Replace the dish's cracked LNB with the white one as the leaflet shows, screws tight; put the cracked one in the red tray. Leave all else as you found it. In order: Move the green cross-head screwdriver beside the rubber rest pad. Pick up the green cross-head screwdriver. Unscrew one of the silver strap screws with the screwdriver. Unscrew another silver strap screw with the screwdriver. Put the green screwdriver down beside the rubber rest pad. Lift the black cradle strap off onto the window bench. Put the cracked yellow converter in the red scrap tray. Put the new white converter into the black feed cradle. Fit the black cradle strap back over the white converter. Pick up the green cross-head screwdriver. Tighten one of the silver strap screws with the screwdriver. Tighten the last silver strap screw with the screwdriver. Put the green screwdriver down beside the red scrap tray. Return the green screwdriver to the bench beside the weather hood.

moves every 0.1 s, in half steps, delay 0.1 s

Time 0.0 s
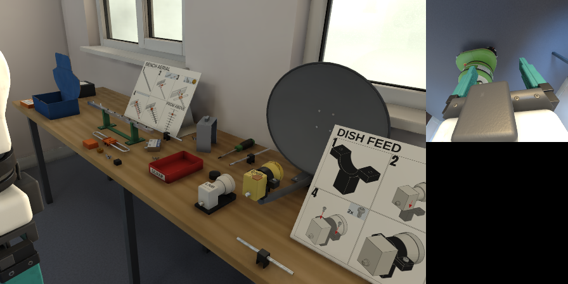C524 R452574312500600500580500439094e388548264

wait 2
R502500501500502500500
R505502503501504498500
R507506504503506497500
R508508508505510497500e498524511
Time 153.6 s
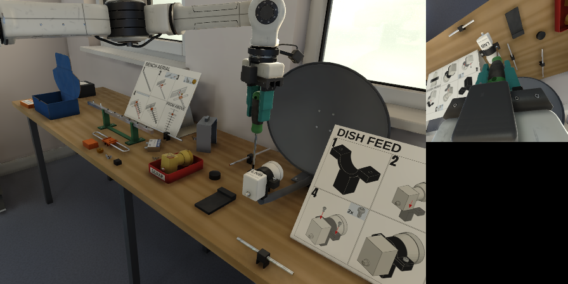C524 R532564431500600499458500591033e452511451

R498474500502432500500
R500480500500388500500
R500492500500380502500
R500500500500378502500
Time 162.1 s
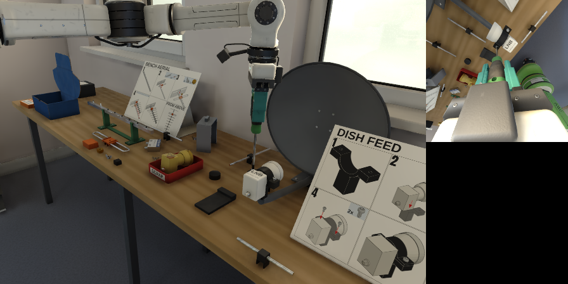C524 R531564431500600500488500401033e452512452

R500504500500626500500e502498500
R500504500498624500500
R500504500498624500500
R500504500500626500500e502500500
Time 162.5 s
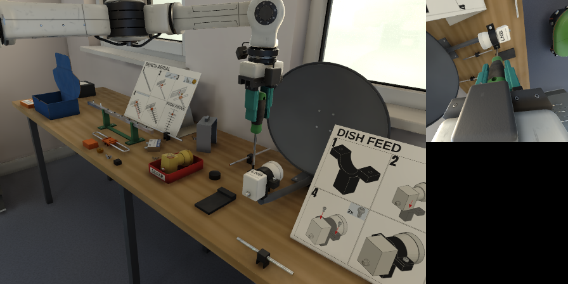C524 R531564431500600500415500447033e452511452

R500504500500626500500
R500504500500624500500
R500504498500624500500e502498500
R500504498500624500500
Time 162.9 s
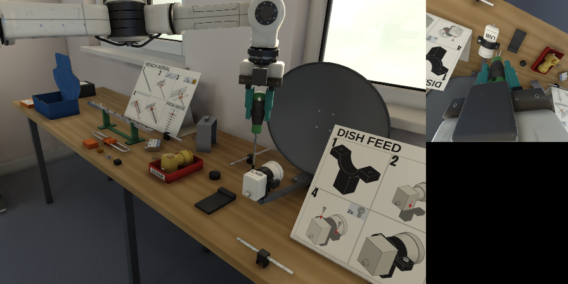C524 R532564431500600500403500523033e452511452

R500504500500626500500
R498504500500626500500e500500502
R498504500500616500500
R498504500500574500500
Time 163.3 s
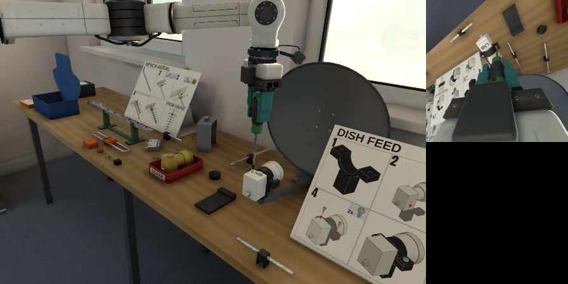C524 R532564431500600500468500595033e452511452

R500504500500530500500
hold
hold
R500490500500452502500
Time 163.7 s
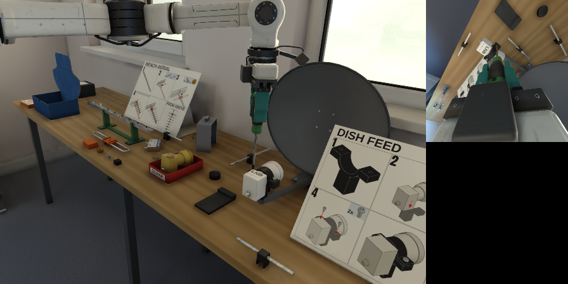C524 R532564431500600500489500599033e452511452

R500480500500402502500
R500480500500380500500e501484498
R500492500502378500500e500488500
R499498502500378500500e500496502
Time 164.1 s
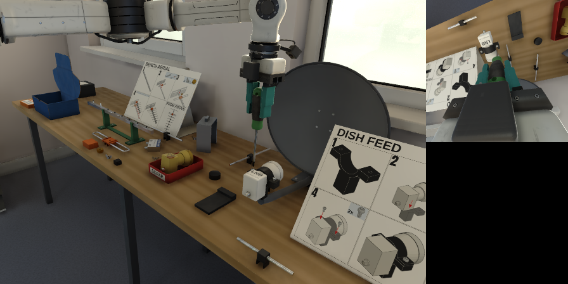C524 R532561431500600500429500570033e452509451

R498500500500378500500
R498498500500378502500
R500502500500378502500
R500500500500378500500e499498502
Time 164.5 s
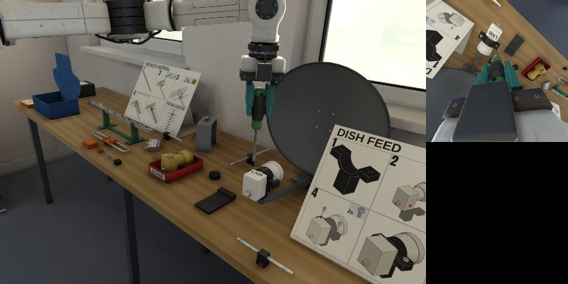C524 R531562431499600500401499488033e452510452

R498500500502378500500
R498500500502378501500
R498504499500378502500e501506498
R498500499500378500500
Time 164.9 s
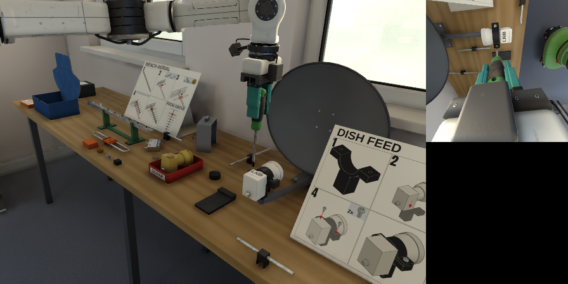C524 R531562431499600500447500415033e452510452

R498500499500378500500
R500500500500378500500
R500500498500378500500e500496502
R500500498500378500500
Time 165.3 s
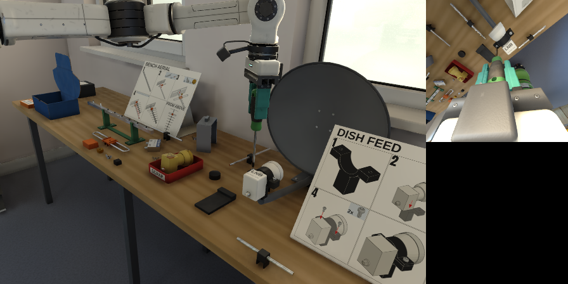C524 R531562431500600500533500406033e452512452

R500500500500378500500
R500500500500378500500e502502500
R500502498500378502500
R500508498500378502500
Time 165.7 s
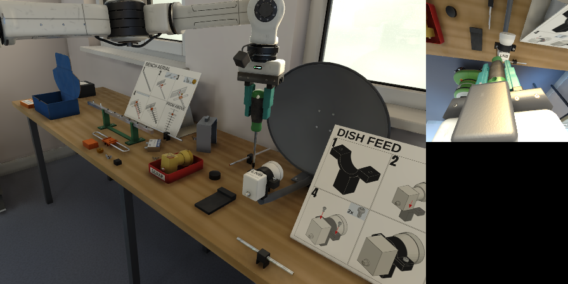C524 R531563431500600500594500467033e452511452

R500512498500394500500e499506502
R500510500500476500500e497502503
R498504500500566500500e499496502
R498504500500614500500
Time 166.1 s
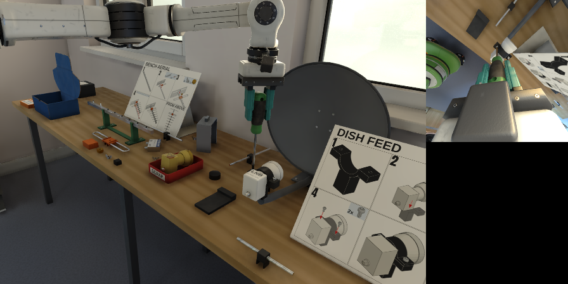C524 R531564430500600500600500509033e452512452

R499504502500624500500
R500504502500624500500
R500504502500624500500e500498500
R500504500500626500500
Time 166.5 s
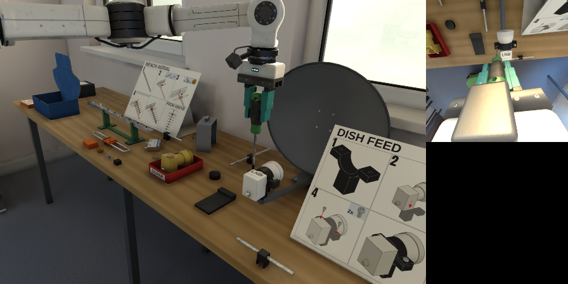C524 R531564431499600500570500429033e452512452

R500504500500626498500
R500504500500624498500e500500502
R500504502500624500500
R500504500500624500500
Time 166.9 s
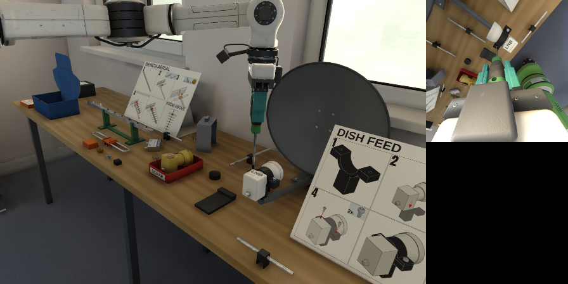C524 R531564431500600500488500401033e452512452

R500504500500626500500e502498500
R500504500498626500500
R502504500498624500500
R500504500500624500500e502498500
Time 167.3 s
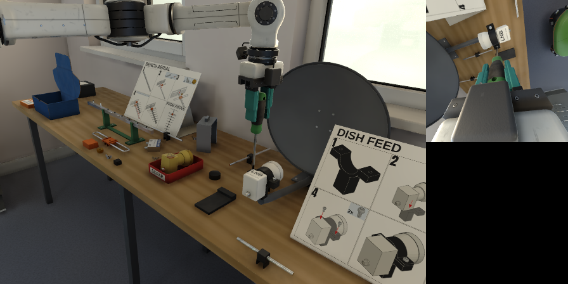C524 R531564431500600500415500448033e452511452

R500504498500626500500
R500504498500626500500
R500504498500624500500e502500500
R500504500498624500500
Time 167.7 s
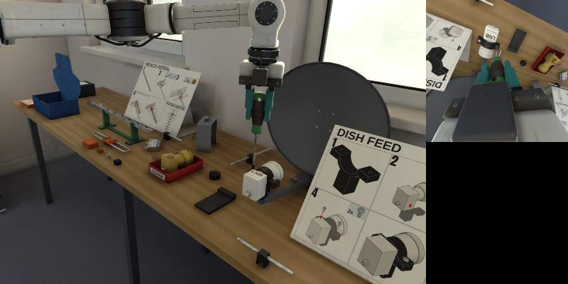C524 R532564431500600500403500524033e452511452

R500504500498624500500
R498504499500624500500e500500502
R498502499500608500500
R498490500500524500500
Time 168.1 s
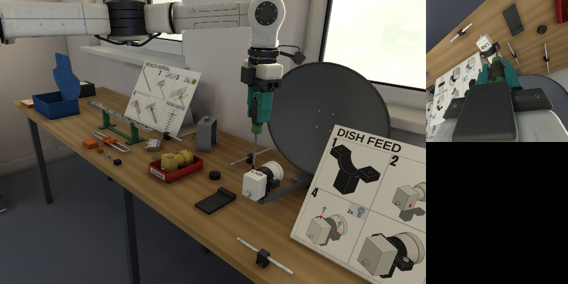C524 R532564430500600500467500594033e452511452

R500480500500434502500
R500480500500390502500
R500492500500380500500
R499500502502378500500
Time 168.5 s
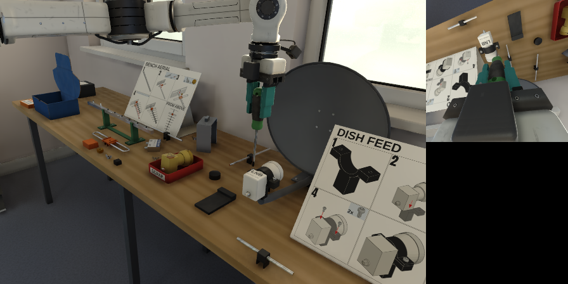C524 R532561431499600500429500571033e452510451

R500500500500378500500
R500500500500378500500
R498500500500378502500
R498500500500378502500
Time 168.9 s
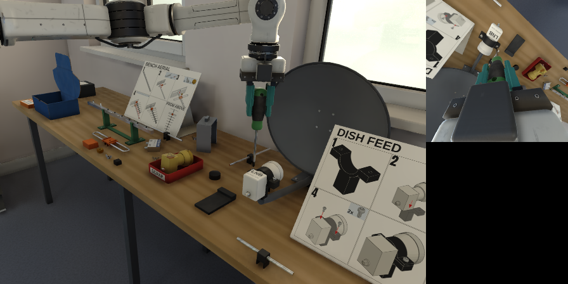C524 R532562431500600500401500488033e452512451

R498500499500378500500
R498500500502378500500
R500500500500378502500
R500502498500378502500
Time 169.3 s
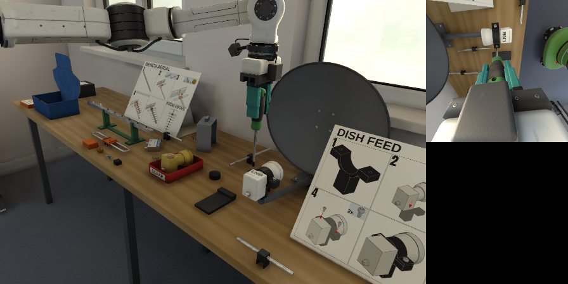C524 R531562431500600500447500415033e452515452

R498500499500378500500
R498500499500378500500e496462511
R498500500500378500500e498450507
R500498502500376500500
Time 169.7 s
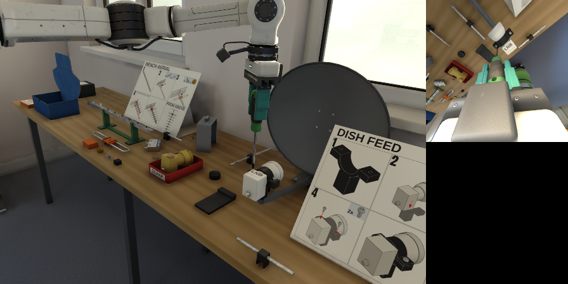C524 R531563431500600500533500406033e452513452

R500502498500378500500
R500500498500378502500e503502497
R500500498500378502500
R500508500500378500500
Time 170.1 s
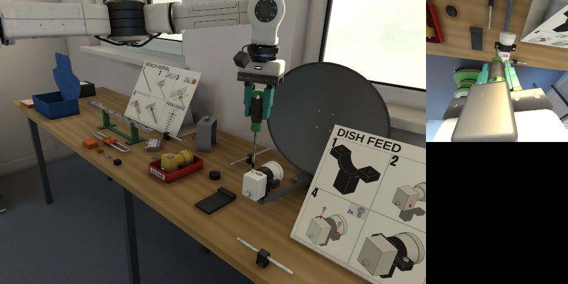C524 R531563431499600500595501467033e452511452

R500514500502386500500e499508502
R500510500502428500500e500502500
R500504500500472500500e502498500
hold
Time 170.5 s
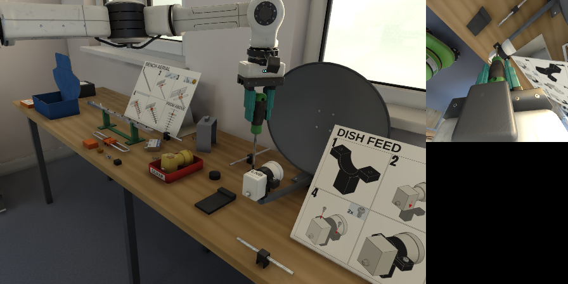C524 R531564430500600500595500532033e452512452

hold
R500504500500552500500
R498504500500602500500
R498504500500622500500
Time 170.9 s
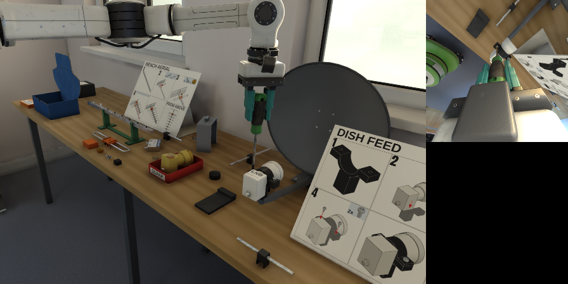C524 R531564430500600500600500509033e452512452

R498504500500624500500e499498502
R498504500500624500500
R500504500500624500500
R500504502500624500500e502496500
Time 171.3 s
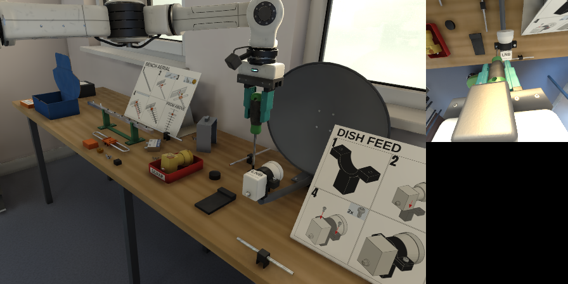C524 R531564431500600500570500429033e452512452

R500504502500626500500
R500504502500626500500
R500504500500624500500
R500504500500624500500e500498502
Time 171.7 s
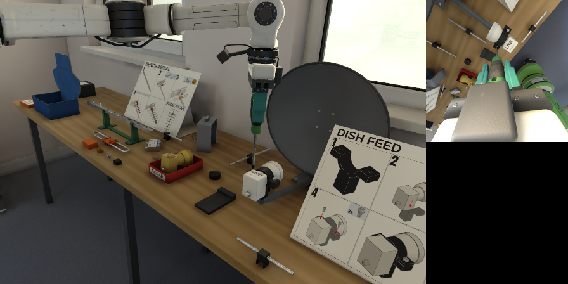C524 R531564431500600500488500401033e452512452

R500504500500626500500
R500504500500626500500
R500504500500624500500e502500500
R500504500498624500500
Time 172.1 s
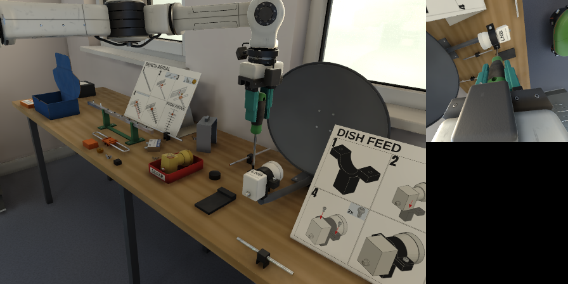C524 R531564431500600500421500439033e452511452

R500504500498624500500e502498500
R500504498500624500500
R500504498500626500500
R500504498500626500500e502500500
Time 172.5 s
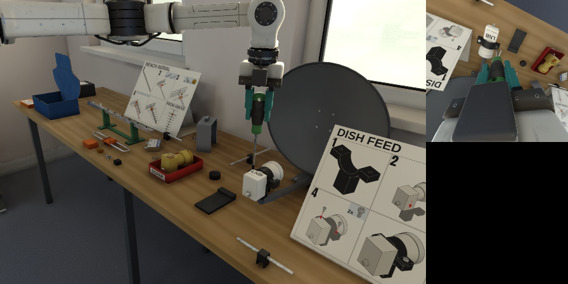C524 R532564431500600500406500534033e452511452

R500504498498624500500
R500504498500624500500
R500502498500608500500
R500490500500526500500
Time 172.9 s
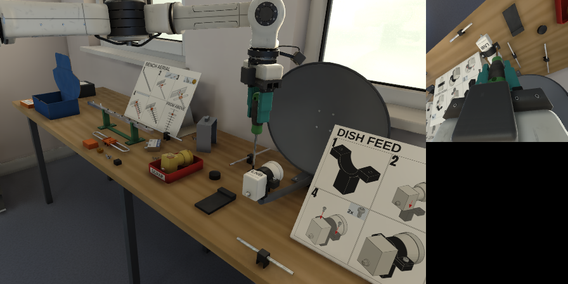C524 R532564430500600500467500594033e452511452

R500480502500436500500
R500480502500388500500
R500492500500378502500
R498500500500378502500
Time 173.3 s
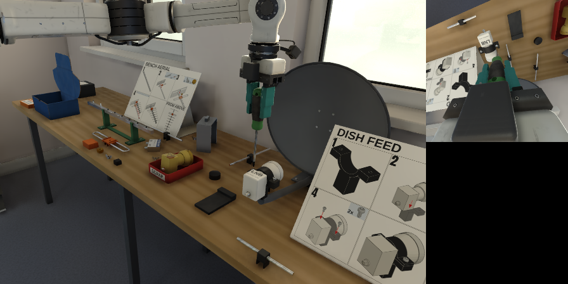C524 R532562431500600500429500570033e452511451

R498500500500378500500
R498500500500378500500
R498500500500378502500
R498500499502378501500
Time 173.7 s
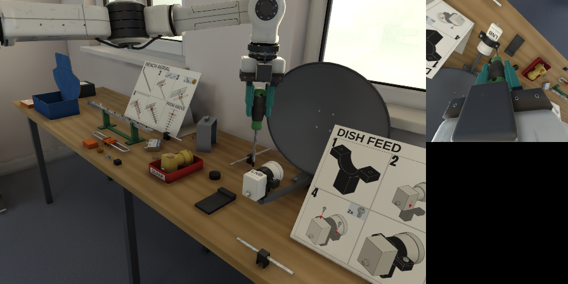C524 R531562431500600499401499488033e452513451

R498500500502378500500
R500500500500378500500
R498502500500378500500
R498500499500378502500
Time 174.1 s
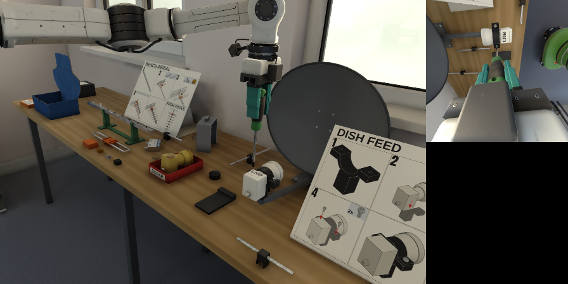C524 R531562431500600500447500415033e452515451

R498500499500378500500
R500500498500378500500e498460509
R500500498500378500500e498446509
R500496502500376500500
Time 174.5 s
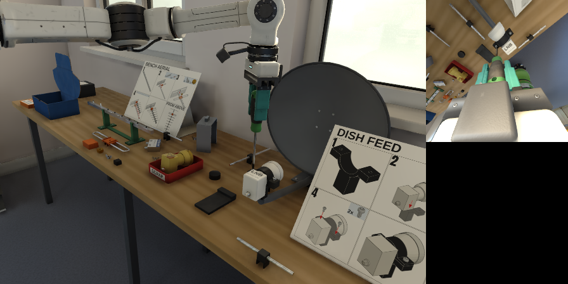C524 R531563431500600500533501406033e452514452

R500502498500378500500
R500502500500378502500e502502500
R500500498500378500500
R500506498500378500500e500502502
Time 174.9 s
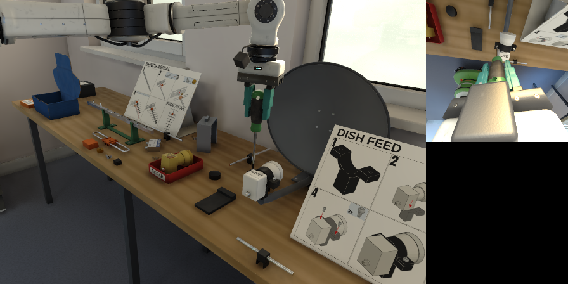C524 R531563431499600500595501468033e452511452

R500514500500394500500
R500510500500472500500
R500506500500558500500
R498504500500602500500e499498502
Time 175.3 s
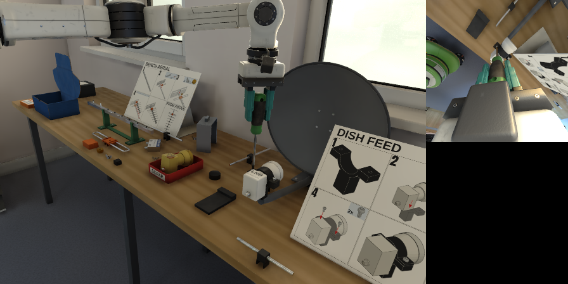C524 R531564430500600500599500511033e452512452

R498504500500612500500
R499504502500612500500
R500504502500612500500
R500504502500614500500e502496500
